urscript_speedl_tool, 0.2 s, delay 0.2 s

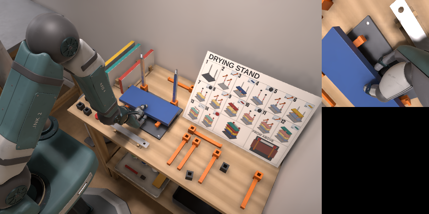R -62 813 616, 45 25 86, -1 96 -28, 12, tips 17 33 123, 24 61 126, 6 59 126. Base. Camera 874, 0 79 61, 100 -1 0

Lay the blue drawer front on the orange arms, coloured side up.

speedl(in_tool([0.002, -0.005, 0.000, 0.00, 0.00, 0.00]), a=5)
rq_move(255)
set_thumb([0.000, 0.000, 0.000])
set_index([0.000, 0.000, 0.000])
set_middle([0.000, 0.000, 0.000])
set_base([0.000, 0.000, 0.00])
